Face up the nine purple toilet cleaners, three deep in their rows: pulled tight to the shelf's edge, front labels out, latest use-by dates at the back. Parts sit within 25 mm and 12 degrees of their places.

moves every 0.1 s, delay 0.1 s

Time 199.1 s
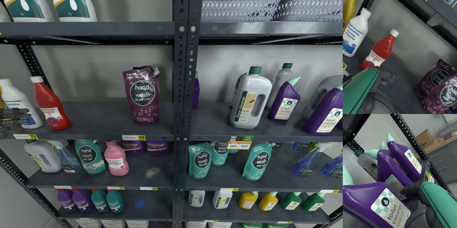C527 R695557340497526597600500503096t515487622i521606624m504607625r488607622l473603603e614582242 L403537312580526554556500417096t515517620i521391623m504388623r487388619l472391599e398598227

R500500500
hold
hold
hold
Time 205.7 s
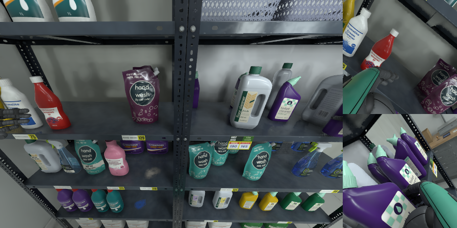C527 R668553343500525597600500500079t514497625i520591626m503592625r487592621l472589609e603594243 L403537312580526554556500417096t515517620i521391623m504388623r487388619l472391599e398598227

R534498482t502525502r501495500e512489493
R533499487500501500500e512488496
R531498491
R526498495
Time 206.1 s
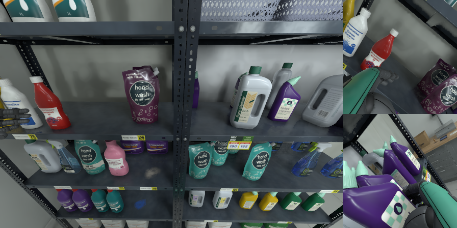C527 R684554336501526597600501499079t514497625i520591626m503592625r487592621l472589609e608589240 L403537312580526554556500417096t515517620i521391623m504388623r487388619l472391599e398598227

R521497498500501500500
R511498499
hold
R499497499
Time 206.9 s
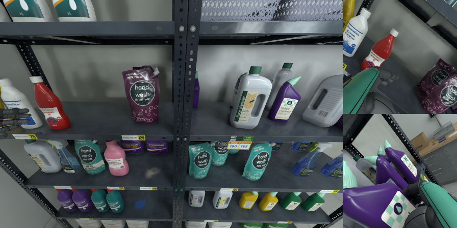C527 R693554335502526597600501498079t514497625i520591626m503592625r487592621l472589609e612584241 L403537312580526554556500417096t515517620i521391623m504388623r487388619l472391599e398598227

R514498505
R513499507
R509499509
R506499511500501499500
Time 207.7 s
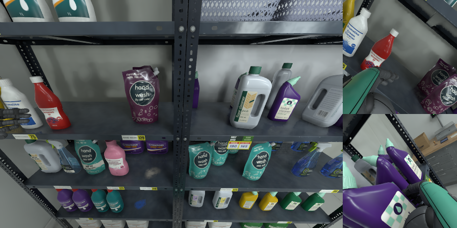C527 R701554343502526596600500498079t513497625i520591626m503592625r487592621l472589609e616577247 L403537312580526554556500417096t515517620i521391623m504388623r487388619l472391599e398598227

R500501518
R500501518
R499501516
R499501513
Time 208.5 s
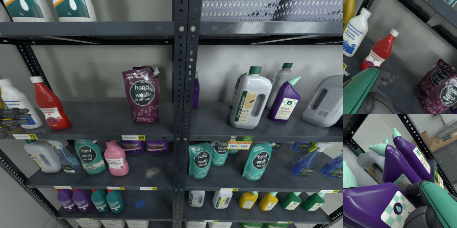C527 R701557354502526596600500498079t515497625i520591626m503592625r487591621l472589609e615573254 L403537312580526554556500417096t515517620i521391623m504388623r487388619l472391599e398598227

R499501500
hold
hold
Rt500518502i500489500m501494500
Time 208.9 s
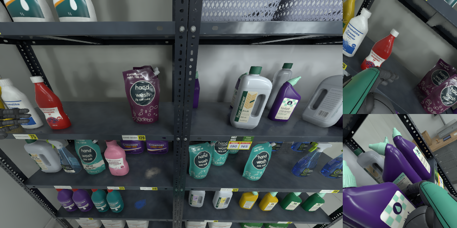C527 R701557354502526597600499498079t516497625i521591626m503592625r488591621l472589609e615573254 L403537312580526554556500417096t515517620i521391623m504388623r487388619l472391599e398598227

R500500499t500506501i500496500m500498500r500499500
Rt500499500i500501500m500501500r500501500
R500499498i500502500m500502500r500502500l500502500
R500498498501500500500t499500500i500502500m500502500r500503500l501500500
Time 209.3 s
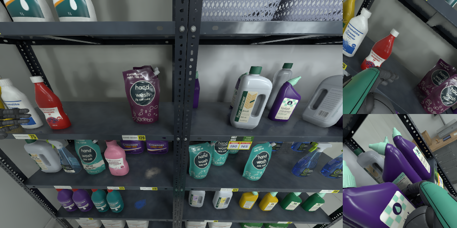C527 R701557353502526596600500498083t516494625i521591626m504592625r488591621l472589609e615573254 L403537312580526554556500417096t515517620i521391623m504388623r487388619l472391599e398598227

R500498496t500501500i500502500m500503500r500503500l500502500
R499499489t500496498i500507500m500507500r500507500l500506498
R498500482t500488495i500510499m500513500r500512500l499512495e502507483
R495499477500498501500t500491497r500509500l500510495e501510478
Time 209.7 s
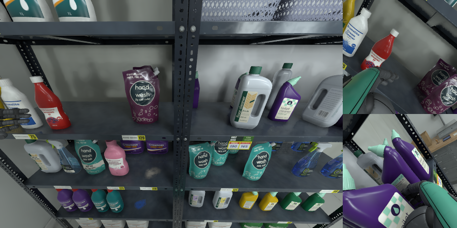C527 R700557351502525597600500498088t515493624i521596626m504596625r488596621l472592608e615575252 L403537312580526554556500417096t515517620i521391623m504388623r487388619l472391599e398598227

R490498475500497501500t500496499i500506499r500507500l500508496
R486501480500496500500t500502501l500505497
R485500487500496500500t500503501
R490500494500497500500t500502501
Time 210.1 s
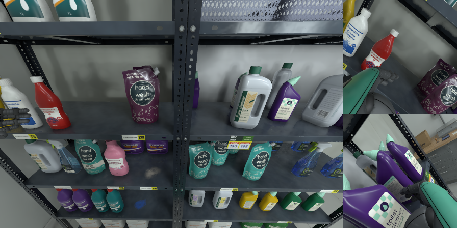C527 R697556342499525597600500501096t515485622i521605624m504607625r487607621l473602603e614580244 L403537312580526554556500417096t515517620i521391623m504388623r487388619l472391599e398598227

hold
hold
hold
R489499501t500498499i500504498m500502499r500502499l499504498
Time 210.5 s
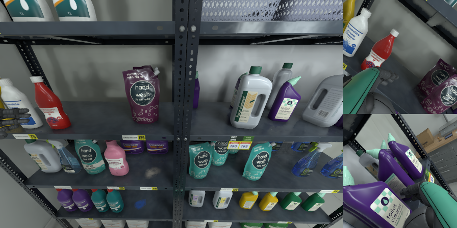C527 R694557340497525597600500503096t515487623i521604625m504607625r487607621l473603603e614582242 L403537312580526554556500417096t515517620i521391623m504388623r487388619l472391599e398598227

R477498502500501500500t500495497i500508496m500504497r500505497l500504498
R469493503l500504497
R466489504500501500500i500508496l500504497
R465491507500503500500l499503498
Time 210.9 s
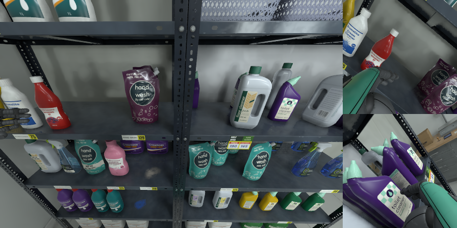C527 R686555341498525597600500502096t515483620i521607624m504610623r487611619l473606601e610586241 L403537312580526554556500417096t515517620i521391623m504388623r487388619l472391599e398598227

R465495510500504500500l499502499
R465498513500505500500l499502498e487512507
R465501515500505500500l499503498
R462504518500506500500
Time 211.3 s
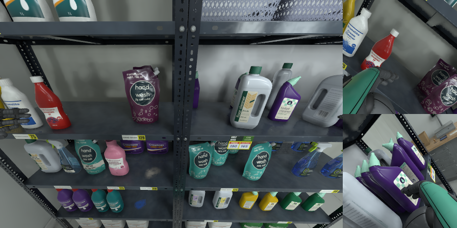C527 R671553344504526597600500496096t515483620i521609623m504611622r487612619l472607600e605592244 L403537312580526554556500417096t515517620i521391623m504388623r487388619l472391599e398598227

R459505522500507500500
R460506524500506500500l500501499
R463506524500504500500e482506517
R469507525500501500500
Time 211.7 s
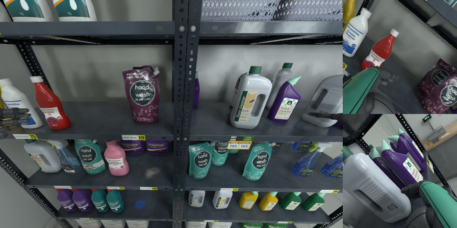C527 R655555353513525596599500486096t515482620i521609623m504611622r487612618l472609599e596598252 L403537312580526554556500417096t515517620i521391623m504388623r487388619l472391599e398598227

R474507525500498500500l500501499
R480505521
R485502516
R492500510l499502499
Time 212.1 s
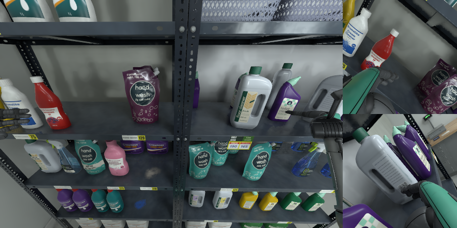C527 R643557363513525596599500486096t515482620i521609623m504611622r487612618l473606601e590599258 L403537312580526554556500417096t515517620i521391623m504388623r487388619l472391599e398599227

hold
hold
Rl500502498
R500500499
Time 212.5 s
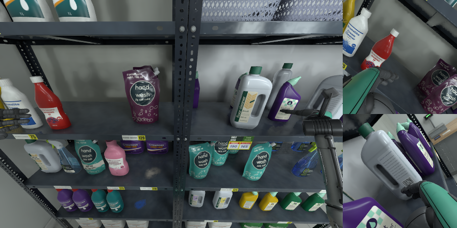C527 R641558366513525596599500487096t515482620i521609623m504611622r487612618l472608600e589598259 L403537312580526554556500417096t515517620i521391623m504388623r487388619l472391599e398598227

hold
R496500504499501500500l499504498
R488499511499502500500
R484499519500503500500l499503498e493495516
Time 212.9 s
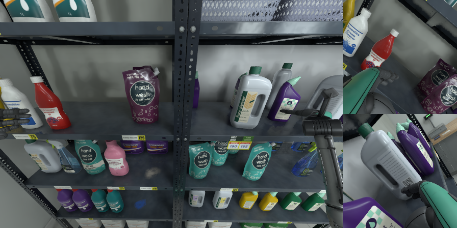C527 R641558366513526596599500486096t515482620i521609623m504611622r487612618l473607600e589598260 L403537312580526554556500417096t515517620i521391623m504388623r487388619l472391599e398599227

R487499525500503500500l499500500
R494499525l500499501
R500500521
R502500514
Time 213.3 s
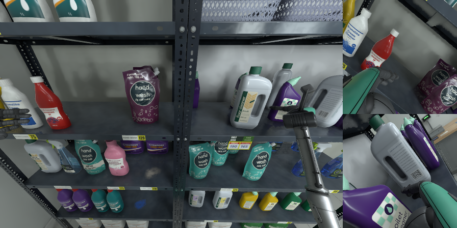C527 R636557375517526595598500483096t515482620i521609623m504611622r487612618l472610599e586595268 L403537312580526554556500417096t515517620i521391623m504388623r487388619l472391599e398599227

hold
hold
R500499499
hold
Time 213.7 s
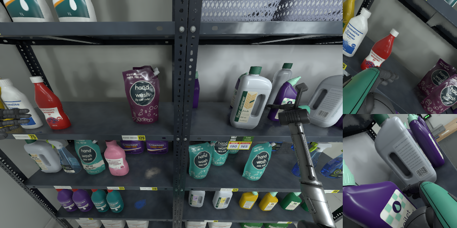C527 R636558379517526595599500483096t515482620i521609623m504611622r487612618l472609599e585594270 L403537312580526554556500417096t515517620i521391623m504388623r487388619l472391599e398599227

hold
Rt500502501i500494502m500498501r500498501l500494504
R501500501t500508504i500488503m500492503r500492503l500490506
Rt500511505i500487502m500489503r500489503l500488507
R500499501t500511504i500492500m500489502r500490502
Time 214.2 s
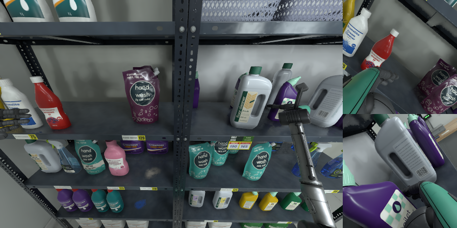C527 R636558379517526595599500483096t515484621i521601626m504609624r487610620l472604602e585594270 L403537312580526554556500417096t515517620i521391623m504388623r487388619l472391599e398599227

Rt500510501i500507498m500490500r500490501l500495502
R500500501t500496499m500488500r500488500l501496502
Rt501500500i500503500m500501500r500493500l500498501
Rt500510502i500488501m500501500
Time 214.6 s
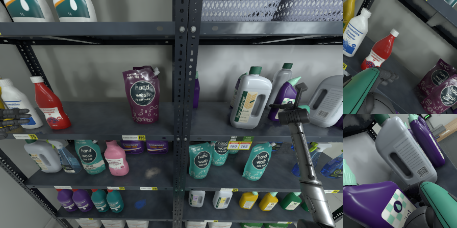C527 R636557380517526595599500483089t515495624i521603625m504594625r487595622l472595607e586594271 L403537312580526554556500417096t515517620i521391623m504388623r487388619l472391599e398599227

Rt500526503i500482501m500499500r500497500
Rt501532503i500483501m500494500r500496500
hold
Rt501527500i500484500m500493500r500494500l500498501
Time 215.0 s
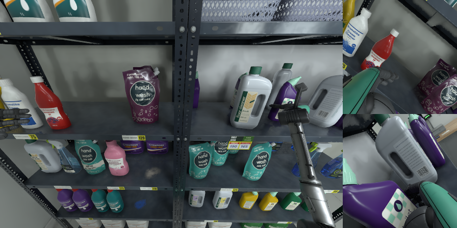C527 R636557380517526595599500483080t515499626i521594626m504595625r487594621l472594607e585593271 L403537312580526554556500417096t515517620i521391623m504388623r487388619l472391599e398599227

Ri500483500m501492500
Rr500493501 L502500500
R501496499r500493501 L510504502500503500500
R500493498 L521509506500507500500
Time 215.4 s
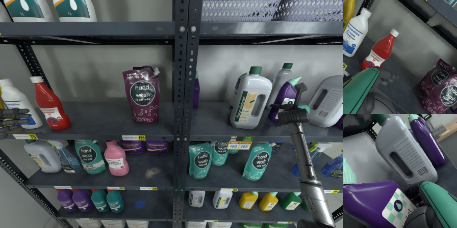C527 R636558380517526595599500483078t516500625i521592626m504594625r487593621l472592608e585593271 L403537312580526554556500417096t515517620i521391623m504388623r487388619l472391599e398599227

R496490493500497500500 L535509510500512500500
R490489485500493500500 L545506513500515500500
R483490475501488500500 L550503513500516500500
R479493467501484500500e513514465 L552503513500517500500
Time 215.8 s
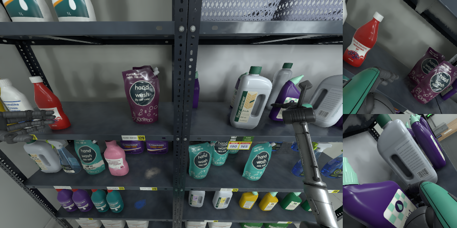C527 R634555377512527596599500487078t514500625i521592626m504594625r487593622l472592608e586594268 L417540315587526541542500409096t515517620i521391623m504388623r487388619l472391599e399600228

R476495463500482500500e515513460 L553503512500516500500
R475495463500482499500e513510460 L553504512500515500500
R475497464500482499500e510509460 L553505511500514500500
R475499465500481500500e509507460 L553505510500513500500
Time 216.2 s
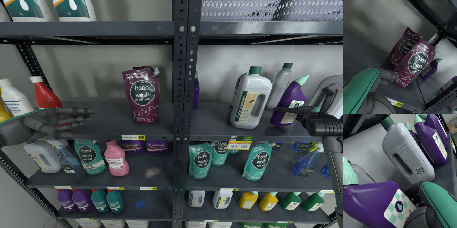C527 R624553363489526596599500511078t514499625i521592626m504594625r487593622l472592608e591600253 L440542320595526519520500402096t515517620i521391623m504388623r487388619l472391599e397597235

R476502465500481500500e506506459 L551505508500511500500
R476502465501481500500t503527500m500494500r501495500e504504460 L549505505500509500500
R477501465501481500500 L547505503500508500500
R477499466500481500500 L545504502500507500500
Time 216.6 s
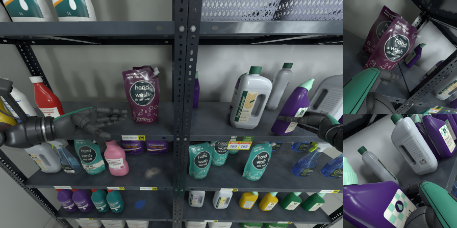C527 R613554348464526589593500537078t514500625i521592626m504594625r487593622l472592608e593602236 L462544323596526502502500400096t515517620i521391623m504388623r487388619l472391599e395595243

R477496467500481500500 L544503501500506500500
R477494468500481500500 L544503500500505500500
R478492469500481500500 L543502499501504500500
R479489469500481500500 L542502499
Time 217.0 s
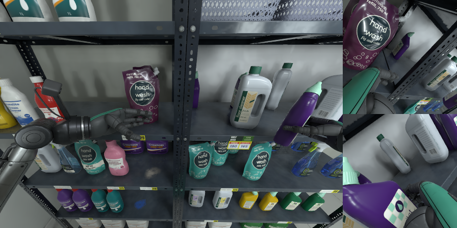C527 R602554333441526576579500561078t514500625i521592626m504594625r487593622l472592608e594602224 L482546323596526492492499400096t515517620i521391623m504388623r487388619l472391599e396593253

R479487469500481500500 L543501498500501499500
R479485469500481500500t504526501r501494500 L543500497
R479483470500481501500 L543499497500500500500
R479481471500481501500 L543498497
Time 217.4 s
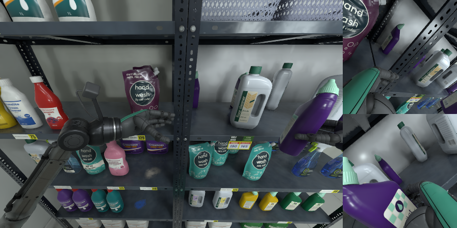C527 R592549320423527558560500580078t515500625i521592626m504594625r487593622l472592608e595601220 L500546322596526489489500401096t515517620i521391623m504388623r487388619l472391599e404594263

R481480473500482500500 L544497497
R483480476500484500500 L544497497
R486484480501487500500 L545496497
R489490484500490501500 L546494497
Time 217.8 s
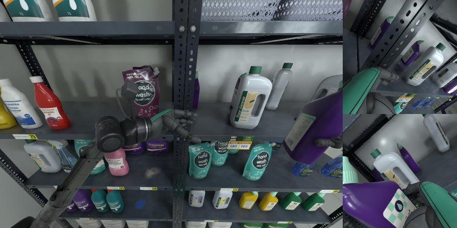C527 R583541308411527537538500592078t516499625i521592626m504594625r488593622l472592608e598599222 L519546321596526489489500401096t515517620i521391623m504388623r487388619l472391599e417596273

R494495491500494501500 L548493497
R498497497 L550492497e535486524
L549491497e523474530
L545490498500499500500e516466531
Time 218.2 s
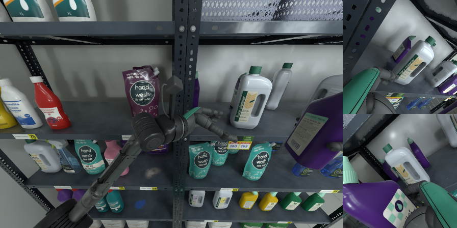C527 R580539303408526528529500596078t516499625i521592626m504594625r488593622l472592608e599598223 L540543320596526489489500401096t515517620i521391623m504388623r487388619l472391599e434593283

R499499500 L537491499e514469525
L528494499e512476517
L515498499e507487509
Rt501526500
